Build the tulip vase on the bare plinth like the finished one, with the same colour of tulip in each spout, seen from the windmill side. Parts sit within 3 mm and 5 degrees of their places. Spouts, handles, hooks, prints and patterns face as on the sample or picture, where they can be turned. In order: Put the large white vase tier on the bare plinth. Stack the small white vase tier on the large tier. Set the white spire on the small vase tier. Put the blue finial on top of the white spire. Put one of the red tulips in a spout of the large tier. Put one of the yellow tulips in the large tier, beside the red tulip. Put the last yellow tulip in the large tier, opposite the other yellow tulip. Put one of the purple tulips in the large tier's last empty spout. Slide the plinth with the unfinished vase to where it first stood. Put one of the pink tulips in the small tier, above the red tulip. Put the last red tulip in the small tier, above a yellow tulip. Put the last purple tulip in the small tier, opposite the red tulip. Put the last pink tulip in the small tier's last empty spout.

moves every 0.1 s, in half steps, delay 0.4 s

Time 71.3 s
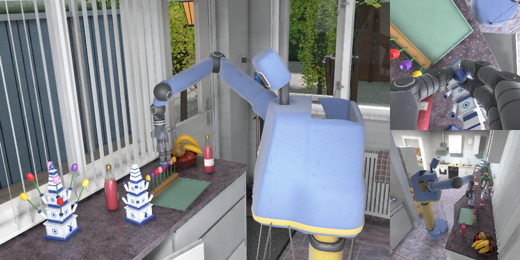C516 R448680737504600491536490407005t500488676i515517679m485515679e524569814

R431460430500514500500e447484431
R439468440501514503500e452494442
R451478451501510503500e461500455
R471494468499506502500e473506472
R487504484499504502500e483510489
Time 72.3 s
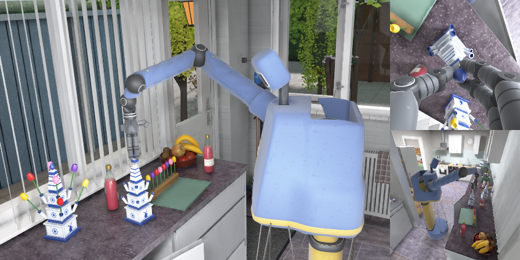C516 R418663709502600490515490402005t500488676i515517679m485515679e502556783

R499500497502498501500
R501502498502496501500
R503502499501496503500
R503504499501496503500
R501504498
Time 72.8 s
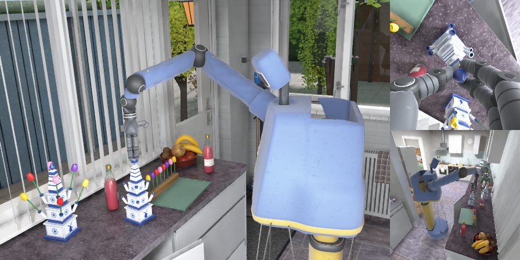C516 R417663709501599490515490402005t500488676i515517679m485515679e502557783

R501506498
R501508498
R502508497
R502508497
R502508497502498501500
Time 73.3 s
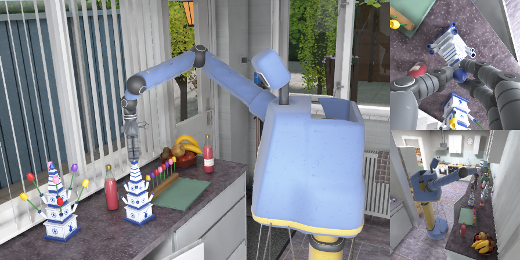C516 R417665709500600491518491402005t500488676i515517679m485515679e502557783

R502508497
R502508497500500500500
R502508497
R502508497
R502498497
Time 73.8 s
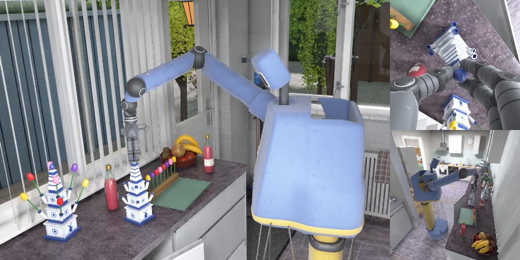C516 R417668709500600491519491402005t500488676i515517679m485515679e501559784

hold
hold
hold
hold
hold
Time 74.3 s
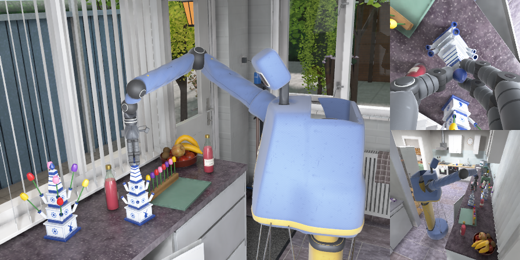C516 R417669709500600491519491402005t500489676i515517679m485515679e500560784

Rt500513494
Rt500510495i500489495m500489495
Rt500501498i500495497m500497497
Rt500492501i500502499m500504499
Rt500489501i500504500m500506500
Rt500489501i500506500m500507500
Ri500504500m500504500
Rt500498500i500501500
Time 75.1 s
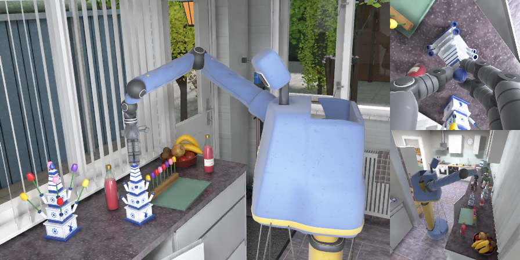C516 R417669709500600491519491402006t500488676i515517679m485515678e500560784

Rt500499500i500502500m500502500
R502496497t500497500i500505500m500505500
R502494497
R502488497i500503500
R502478497
R502464497
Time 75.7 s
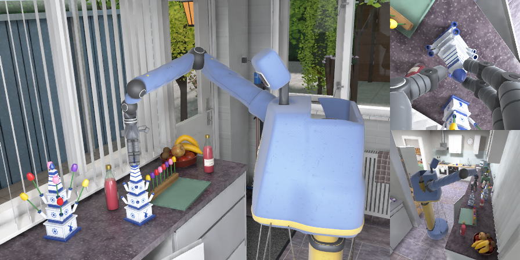C516 R417669709500600491519491402024t500475677i515522678m485522678e500560784

R501450498
R504450515499494502500
R512464539496486502500
R519484568493478503500e545500552
R524498590491472503500t500499500i500501500e555510568
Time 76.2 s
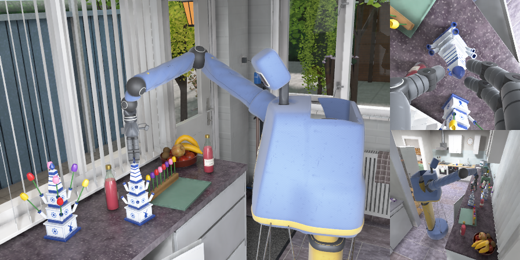C516 R417665709500600491519491402031t500473677i515526678m485526678e501558784

R526512599489470505500t500496500i500504500m500503500e558520575
R526522599489468505500e557528574
R524534593489468505500m500503500e549534567
R524544590491470503500i500501500e544538560
R522552587492472504500e538540554
